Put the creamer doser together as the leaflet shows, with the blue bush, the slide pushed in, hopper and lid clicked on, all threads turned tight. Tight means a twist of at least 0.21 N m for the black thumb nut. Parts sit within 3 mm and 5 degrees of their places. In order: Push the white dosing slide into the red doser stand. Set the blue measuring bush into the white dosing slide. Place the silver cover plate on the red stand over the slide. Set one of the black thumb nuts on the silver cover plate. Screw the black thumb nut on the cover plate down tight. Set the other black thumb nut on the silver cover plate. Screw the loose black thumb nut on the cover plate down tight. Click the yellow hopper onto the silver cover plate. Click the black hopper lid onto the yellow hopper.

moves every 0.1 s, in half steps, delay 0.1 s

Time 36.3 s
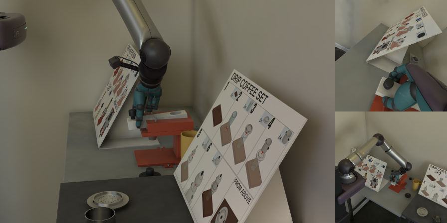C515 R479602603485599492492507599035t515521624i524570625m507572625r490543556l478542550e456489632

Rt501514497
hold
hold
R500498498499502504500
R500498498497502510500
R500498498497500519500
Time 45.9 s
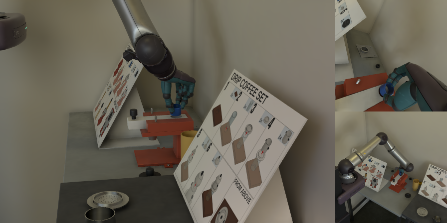C515 R506592606505598517560483578023t515527624i524566625m507564625r490543556l478542550e455482621

R500506498
R499504496
R498506498494500499500
R498506502486500498500
R497508506475500497500
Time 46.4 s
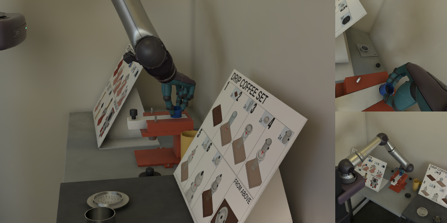C515 R507594606505599516560484578023t515527624i524566625m507564625r490543556l478542550e455483621

R497512510471500496500
R497512510471500496500
R499508508477500497500
hold
R498500502494500499500
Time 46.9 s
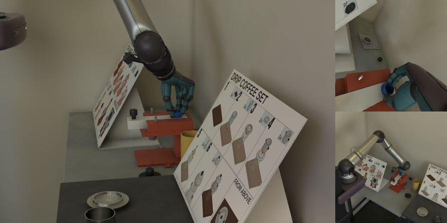C515 R507596607507600499560496580023t515527624i524566625m507564625r490543556l478542550e454480630

hold
hold
hold
Rt501512497i499493498m500494498
Rt500501500i500499500m500499500
R498500500t500498500i500502500m500502500
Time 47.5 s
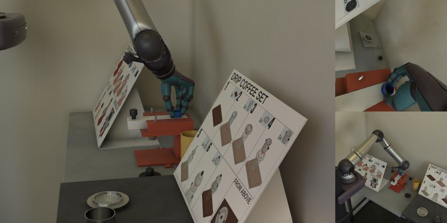C515 R507596607508600496560498580024t515526624i524566625m507564625r490543556l478542550e454480631

Rt500497500i500505500m500504500
Rt500496500i500507500m500507500r500499502l500499502
Ri500507500m500507500r500497503
Rt500498500i500506500m500504500r500498506l501498505
Ri500504500r500499504l501498506
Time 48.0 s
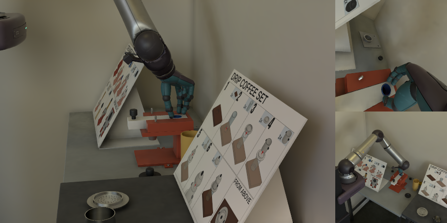C515 R507596607508600497560498580035t515521624i524571625m507571625r490541557l478542552e454480631

R499490506500498500500t500487500i499516500m500512500r500500503
R499472520t500483500i499518499m500513500r500500502l500500503
R502458554502492502500i500511500r500500502
R503454596503484506500t500496500i501500500r500500502l500500501
R506462632505474509500t500502500i501496501r500500502
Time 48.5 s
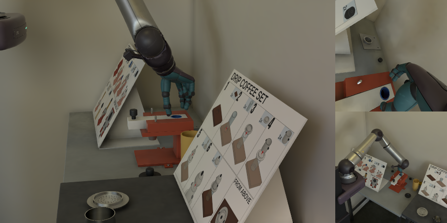C515 R507593610508600497559498581066t515506624i523590625m507584625r490540563l478540558e453477633

R509474654506466513500i500496500r500500502
R511484664506462515500r500500502l501500501
R511494666506458517500
R509504666506456517500
R509516666505454520500
